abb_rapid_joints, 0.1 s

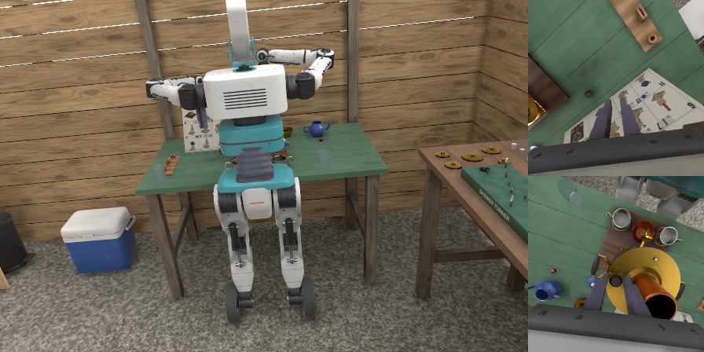R joints 98 28 -84 110 -79 97 -107, 384 -76 1024, 0 0 -100, -18 98 0, 34. L joints 89 46 -96 79 91 -83 3, 540 300 897, 0 0 -100, 50 86 0, 19. Torso joints 373. Base. Camera -1606 -114 1619, 89 4 -45, 0 -100 -10
T_ROB_R: MoveAbsJ [98.5,27.9,-83.5,110.3,-79.4,97.2,-107.1], vmax, fine, tool0;
T_ROB_R: g_MoveTo 34.5;
T_ROB_L: MoveAbsJ [89.0,45.5,-96.1,79.1,90.8,-83.2,3.3], vmax, fine, tool0;
T_ROB_L: g_MoveTo 18.7;
Set_torso [373.1];
Set_base [0.0,0.0,0.0];

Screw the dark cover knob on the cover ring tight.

T_ROB_R: MoveAbsJ [98.5,27.9,-83.5,110.3,-79.4,97.2,-107.0], vmax, fine, tool0;
T_ROB_R: g_MoveTo 22.5;
Set_base [-0.2,0.0,0.0];
